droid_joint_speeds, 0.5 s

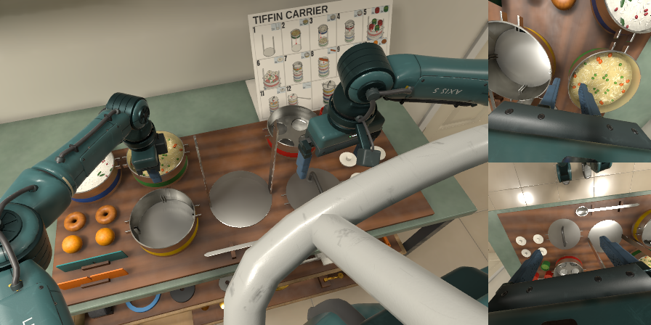R joints 99 46 -84 117 -79 98 -107, 385 -160 253, 0 0 -100, 0 100 0, 110. L joints 93 21 -110 60 102 -75 -60, 591 166 102, 0 0 -100, 99 -12 0, 36. Torso joints 452. Base. Camera 129 99 748, 52 -18 -83, -35 -94 -2

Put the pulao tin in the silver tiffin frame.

[0.00, 0.00, 0.00, 0.00, 0.00, 0.00, 0.00, 0.00, -0.13, -0.03, 0.00, -0.09, -0.05, 0.07, -0.04, 0.74, 0.000, 0.000, 0.000, 0.000]
